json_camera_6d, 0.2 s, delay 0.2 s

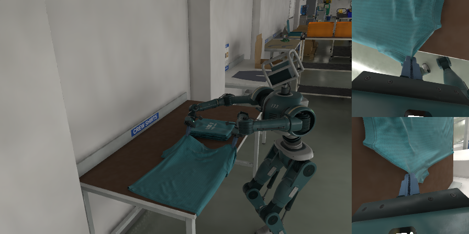R 83 130 2172, -24 93 -29, -43 -37 -82, 3. L 382 194 1991, -28 95 13, 50 4 86, 3. Base. Camera 1829, -5 -93 -37
{"right": {"position": [0.083, 0.130, 2.172], "rotation": [0.868, 0.075, -0.491, -0.434, -0.367, -0.823], "gripper": 0.003}, "left": {"position": [0.382, 0.194, 1.991], "rotation": [-0.815, -0.309, 0.490, 0.505, 0.037, 0.862], "gripper": 0.003}, "base": [0.000, 0.000, 0.000]}

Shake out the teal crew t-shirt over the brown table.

{"right": {"position": [0.114, 0.138, 2.193], "rotation": [0.859, 0.059, -0.509, -0.454, -0.369, -0.811], "gripper": 0.000}, "left": {"position": [0.408, 0.204, 2.004], "rotation": [-0.804, -0.270, 0.530, 0.523, 0.104, 0.846], "gripper": 0.005}, "base": [0.000, 0.000, 0.000]}
